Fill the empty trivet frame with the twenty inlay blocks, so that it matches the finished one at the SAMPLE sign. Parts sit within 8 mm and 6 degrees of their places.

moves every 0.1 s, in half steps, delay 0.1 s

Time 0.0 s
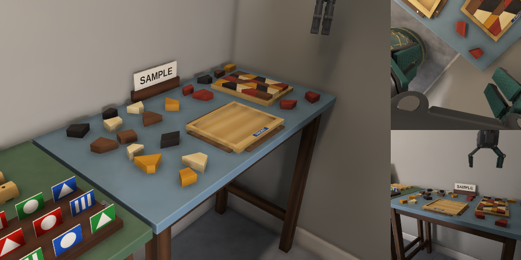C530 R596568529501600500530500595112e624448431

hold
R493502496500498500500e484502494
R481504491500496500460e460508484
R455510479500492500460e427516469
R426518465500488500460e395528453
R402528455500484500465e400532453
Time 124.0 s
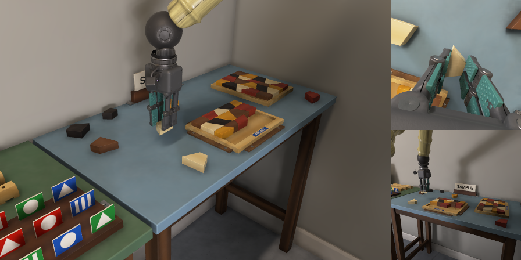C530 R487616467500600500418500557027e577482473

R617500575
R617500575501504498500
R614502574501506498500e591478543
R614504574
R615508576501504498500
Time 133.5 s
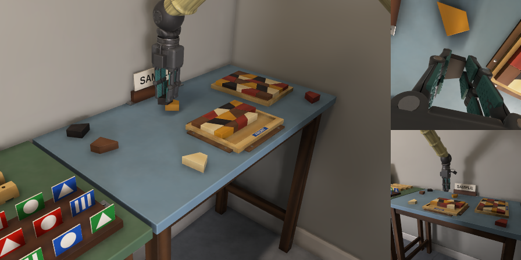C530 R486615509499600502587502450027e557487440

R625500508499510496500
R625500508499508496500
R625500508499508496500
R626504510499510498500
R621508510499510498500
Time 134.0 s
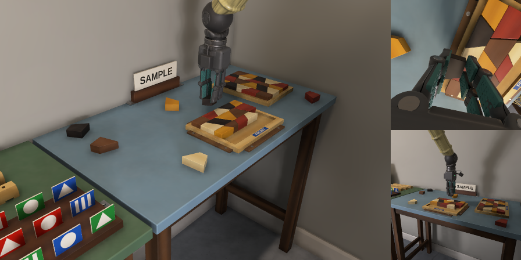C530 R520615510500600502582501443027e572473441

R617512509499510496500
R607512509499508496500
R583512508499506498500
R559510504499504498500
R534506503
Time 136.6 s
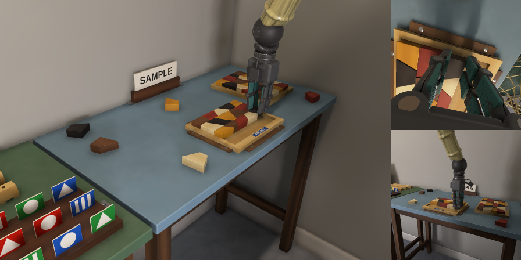C530 R554624513501600500577500436027e585468451

hold
hold
hold
hold
R501492498
R502482499500500500524
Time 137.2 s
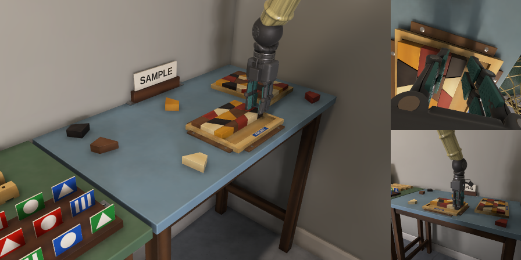C530 R554624513501600500577500436034e585468451

R510468507
R523462516
R547468535500502500500
R569478553500504500500
R585488565500504500500
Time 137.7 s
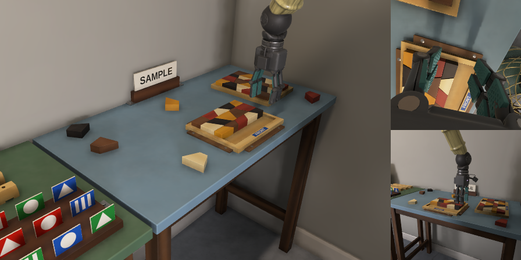C530 R561616518500600500576500435058e590464450

R590496570499504498500
R593500572501504498500
R593502572502506499500
R593504572
R592508570501504498500
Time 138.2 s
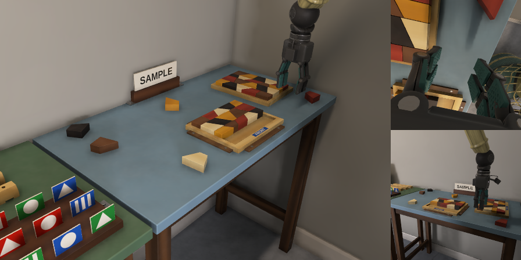C530 R586615537500600500573500432058e604462464

R587514567501504498500
R579516561501504498500
R564516549
R545512535502502499500
R524506520
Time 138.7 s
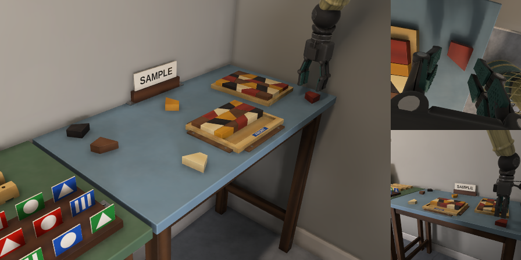C530 R607619552501600500571499430058e615465479

R512502507
hold
R500500500
hold
hold
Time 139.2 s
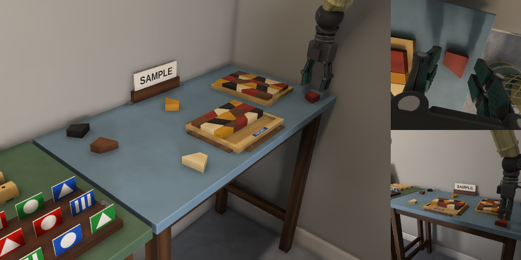C530 R610620554501600500571500429058e617466482

R499508498500502500500
R501518498
R502524499
R500526500
R499522498
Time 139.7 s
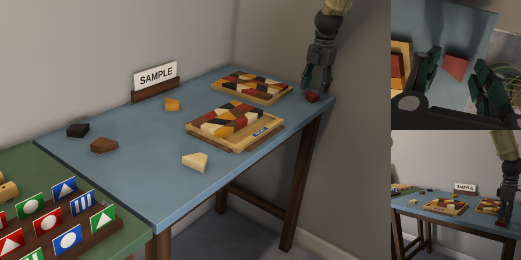C530 R610624554501600500570500429058e616468484

R499514498e505508511
R499506498e506504507
R499502498
hold
hold
R502500499500500500480
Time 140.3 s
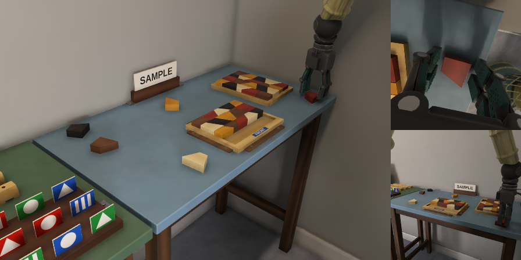C530 R610627554501600500570500429058e617470487

hold
hold
hold
hold
hold
R499488498500500500504
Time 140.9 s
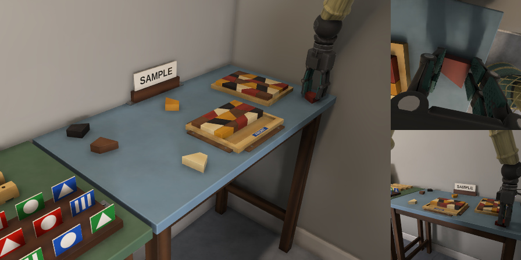C530 R610627554501600500570500429045e617470487

R497474497
R493458490500492500500
R484448480500480500500
R466456462499458498500
R449468444499438498500
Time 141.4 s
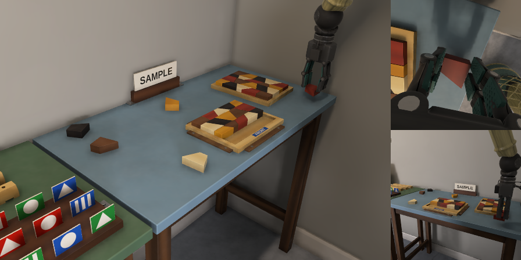C530 R607618551500600500578500437045e618465480

R437484432500426500500
R434492427498422501500
R433498425498420501500e528488488
R431498426498420501500e527490494
R433498425498420501500
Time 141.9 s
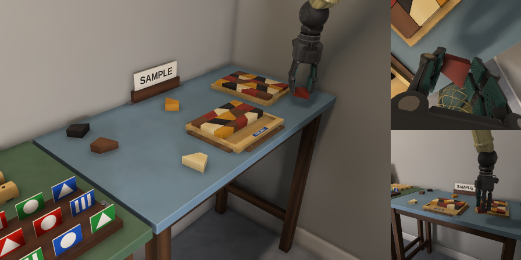C530 R590615532502600500600498504045e623460472

R433498423499418502500
R433500423499418502500
R433500425498420501500
R431500426498420501500
R431500426499418502500
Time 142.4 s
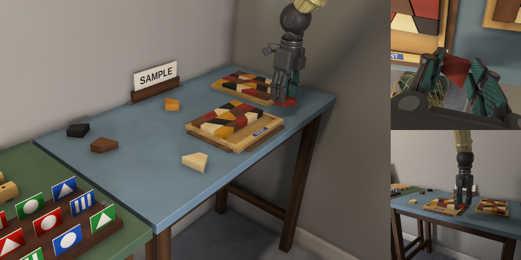C530 R571615513502600501569499573045e625459471

R433498425499418502500
R433498425498420501500e496512524
R433500423500420500500e492516529
R433502425498420501500e486520531
R433504425498420501500e478524533
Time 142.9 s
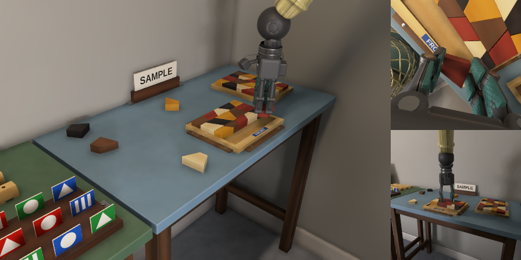C530 R552615493501600501498499600045e623461475

R433506425498420501500e470528535
R437510431498424501500
R443512437498432501500
R455512450499446502500
R467510466499462502500
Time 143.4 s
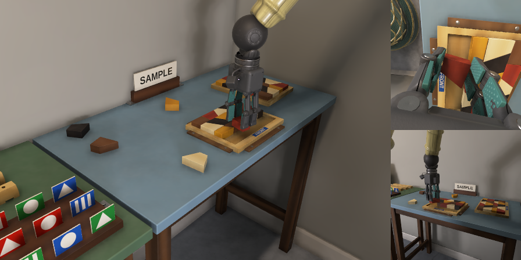C530 R535618474501600501434500575045e613468482

R481506478498478501500
R491504490498490501500
R497502497
hold
R500498500500500500500
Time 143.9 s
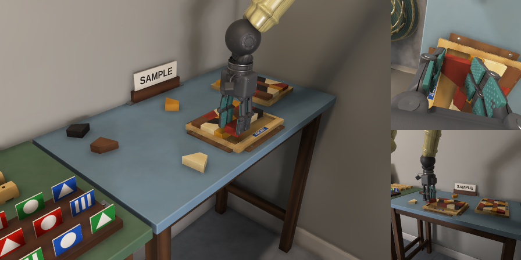C530 R531619471501600500423500564045e609471485

hold
R500500500
R499504498
R499506496
R499508498
R499510498
R500510500
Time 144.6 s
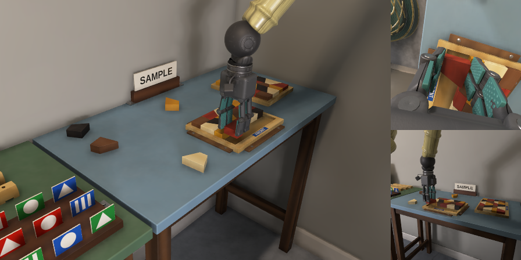C530 R531620470501600500423500564045e608472484

R500510500
R500508500
R500508500
R496506501
R495502504
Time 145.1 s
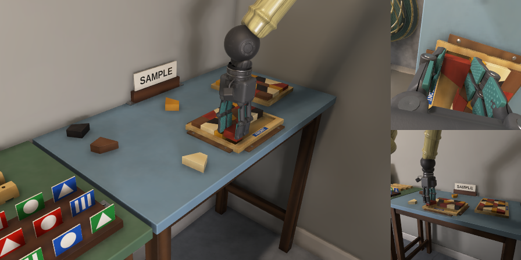C530 R531623471501600500423500564045e606472484

hold
hold
hold
R501502498
R501506498
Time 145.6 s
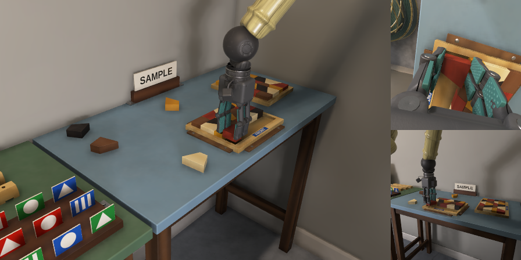C530 R530623471501600500423500564045e606473485

R501506498
R499504496
R499502496
R497500497
R498500499500500500510
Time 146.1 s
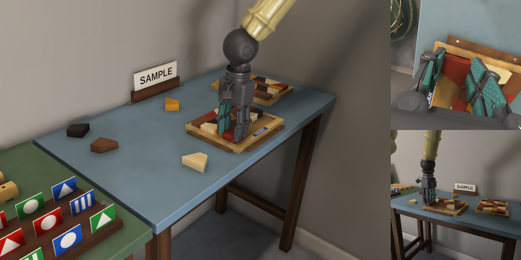C530 R530625470501600500423500564045e604473484

R499500498500500500507
hold
hold
hold
hold
